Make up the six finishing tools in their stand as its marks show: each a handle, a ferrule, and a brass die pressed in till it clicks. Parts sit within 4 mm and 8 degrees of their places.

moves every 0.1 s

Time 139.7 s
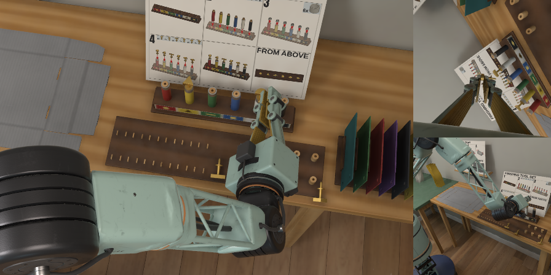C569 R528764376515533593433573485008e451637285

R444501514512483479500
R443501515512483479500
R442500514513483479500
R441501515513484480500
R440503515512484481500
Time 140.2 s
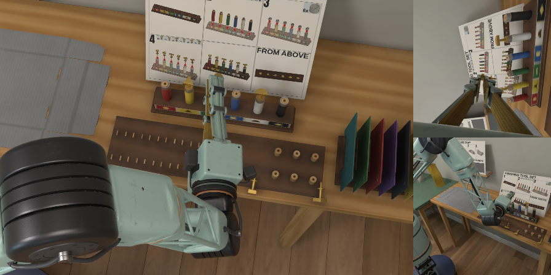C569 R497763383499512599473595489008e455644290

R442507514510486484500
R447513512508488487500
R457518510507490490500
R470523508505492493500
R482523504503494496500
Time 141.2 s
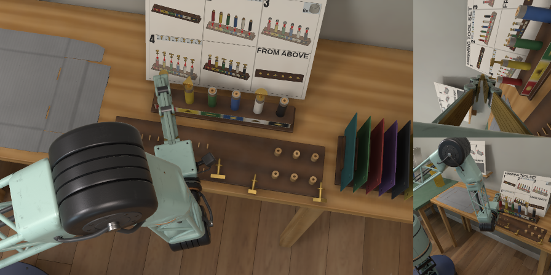C569 R470776390482500598500600500008e463661300

hold
hold
hold
R500502501
R499504501
R499505501
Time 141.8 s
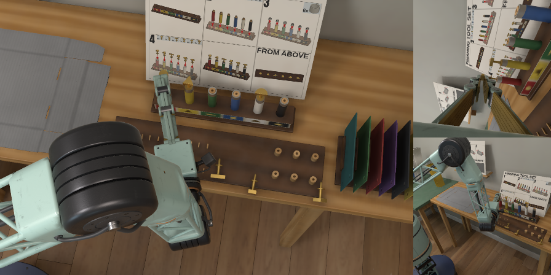C569 R470777390481500598500600500008e463661301

R500505500
R500506500
R500506500
R500507500
R500507500
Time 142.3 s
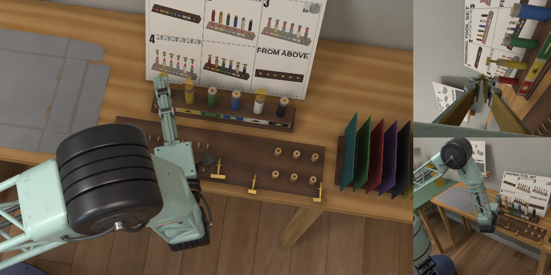C569 R470780390482499598500600501008e465664301

R500507500
R500508500
R500510500
R500510500
hold
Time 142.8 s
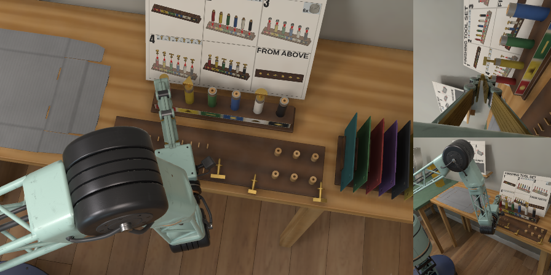C569 R470781390482498598500600502008e466667301

hold
R499503501
R499502501
hold
hold
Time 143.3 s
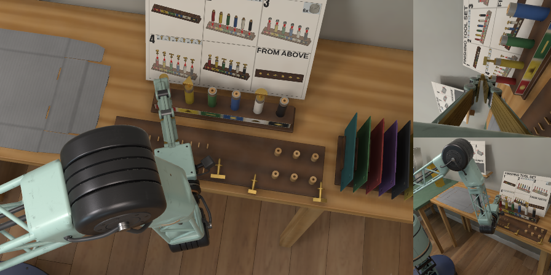C569 R470781390482499598500600501008e466666301

R500500500500500500500
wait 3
R500501500500500500510
R500501500500500500508
hold
hold
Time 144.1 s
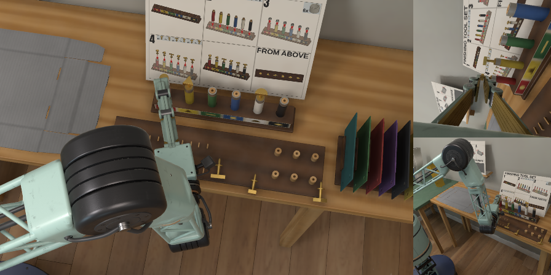C569 R470781390482499598500600501016e466666301

hold
hold
R501501493
R505502485499500501500
R515505475495499503500
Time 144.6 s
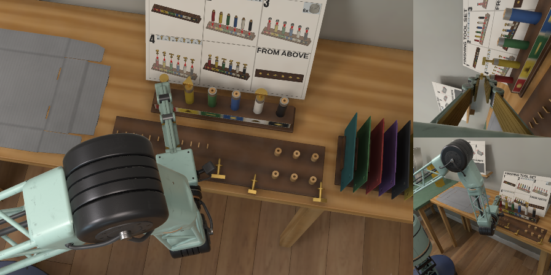C569 R471782386482500598499600499016e466666299

R526508470489497505500
R536510465482495507500
R542512463476493509500
R542512465473493510500
R541512468471494510500
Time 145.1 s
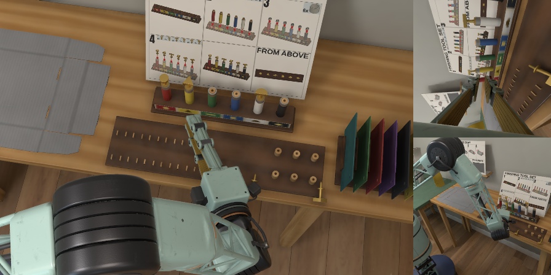C569 R491788367468530590484592464016e466658283

R538511471470494510500
R537511471470494510500
R537512473470494510500
R536511472471494510500
R536512472472494509500
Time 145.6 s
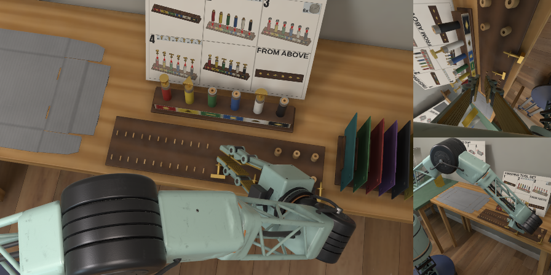C569 R511794350448561560475556421016e467662285

R535511472474494508500
R534512474478495508500
R532512475481496507500
R529513477485496506500
R524512480489497504500
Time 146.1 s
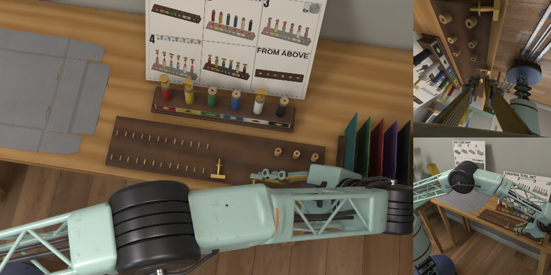C569 R529800336436570531477522405016e477687290

R516513486493498503500
R506510492
R500508498499499501500
R499503500
R500501501
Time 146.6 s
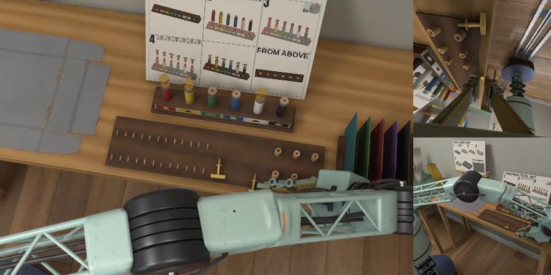C569 R532804333433570527478517404016e481699290

hold
hold
hold
R497503501
R495506502501499499500
R493508503
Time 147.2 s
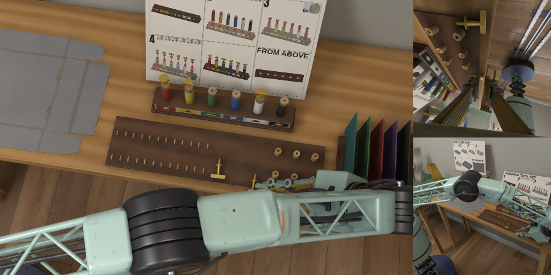C569 R531805333433570527478517404016e480698290

R492508503501500500500
R493507503
R495505502
R497502501
R499501500
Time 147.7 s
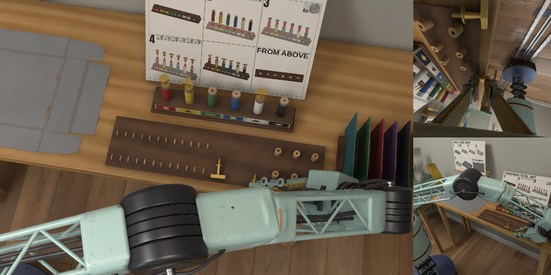C569 R527808334433569528479518404016e480696291

hold
hold
R500500500500500500484
hold
hold
hold
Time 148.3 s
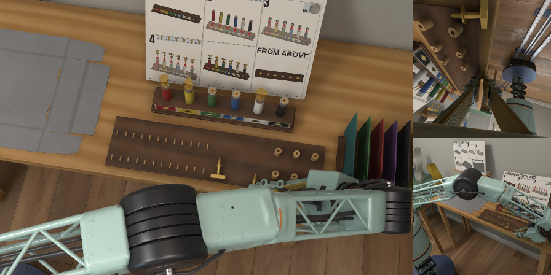C569 R527808334434569528479518404008e480696291

hold
hold
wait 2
R500493500
R500486501499502500500
R499478506497508503500
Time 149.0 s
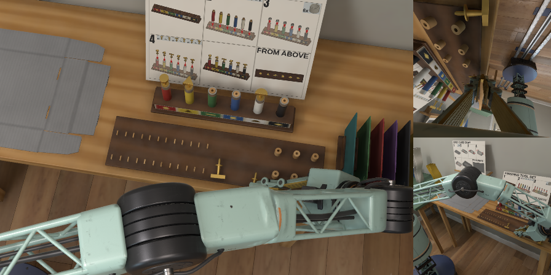C569 R527804335434569529476517404008e479694291

R498474513495514506500
R497473520494519510500
R495477523493522514500
R496482523493523517500
R497484521493523518500
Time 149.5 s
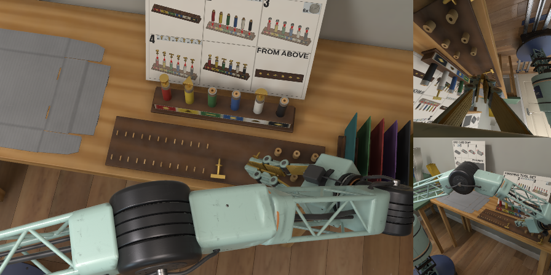C569 R525792346433560544441494419008e478688290

R497486521493523519500
R496487520492522521500
R496488520492521522500
R497488519493519522500
R497489519493518523500
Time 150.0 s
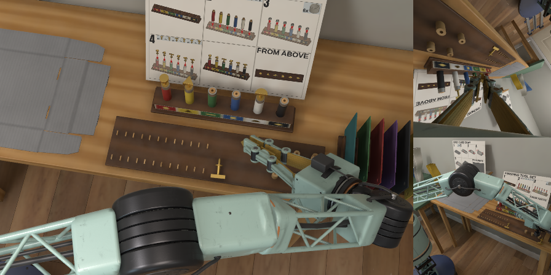C569 R523785357434544561425457449008e478689288

R497490519493518524500
R497490518492516525500
R497489518492515525500
R497490520493514526500
R497490520493513527500
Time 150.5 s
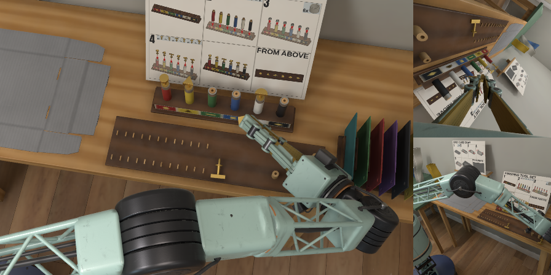C569 R522779367437524574445419479008e479692288

R497490521493511527500
R496489523493510527500
R496489525493508526500
R496491525494506524500
R496496525496504520500
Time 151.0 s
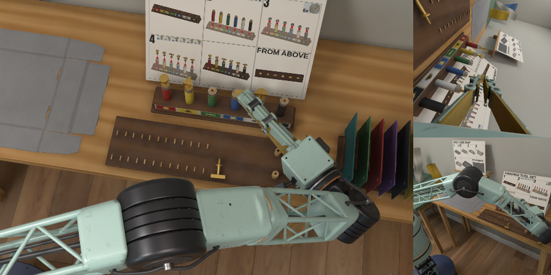C569 R520774380441506580487401497008e479695293

R496501522497503515500
R497506514498502510500
R499507506499501506500
R500505501
hold
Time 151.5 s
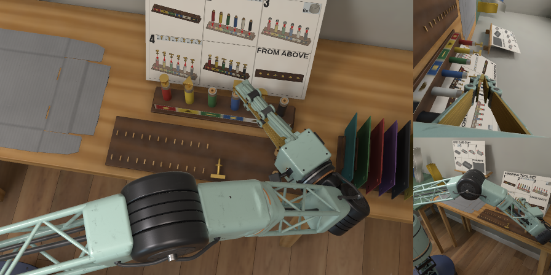C569 R519776385442500582500400500008e480700296

hold
hold
hold
R500501500
R500502500
R500504500
